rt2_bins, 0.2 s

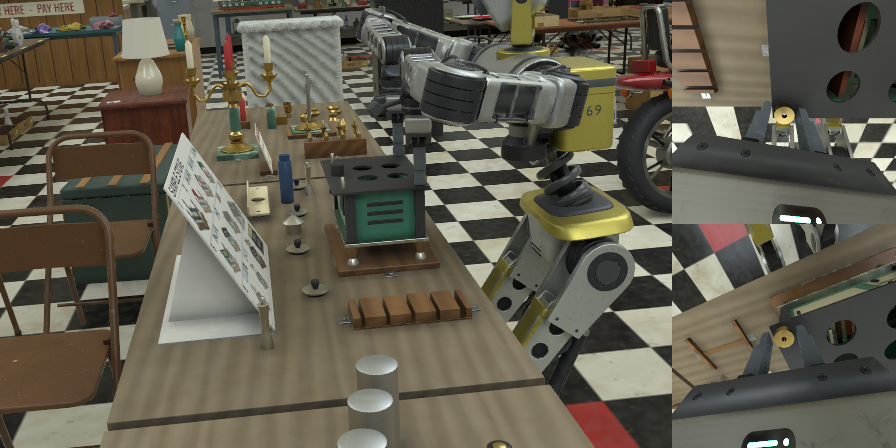R 275 -117 184, 0 0 -100, 14 99 0, 35. L 275 113 183, 0 0 -100, -23 -97 0, 35. Base. Camera 575 1597 596, -9 -94 -32, -99 11 -6

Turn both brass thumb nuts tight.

0 128 128 128 128 128 206 174 128 128 128 128 128 206 174 128 128 128
